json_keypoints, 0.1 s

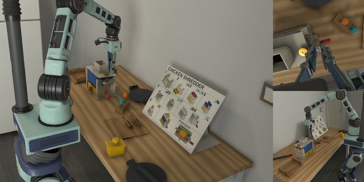R 443 313 192, 0 1 -100, 0 -100 -1, 14. Base. Camera -274 -1111 827, 48 76 -43, 86 -50 7
{"arm": {"points": [442.6, 312.3, 311.6, 443.0, 330.2, 191.7, 443.1, 296.2, 191.5]}, "base": [0.0, 0.0, 0.000]}

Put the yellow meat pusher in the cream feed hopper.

{"arm": {"points": [442.3, 305.1, 344.9, 442.2, 338.9, 225.1, 442.3, 272.9, 224.7]}}
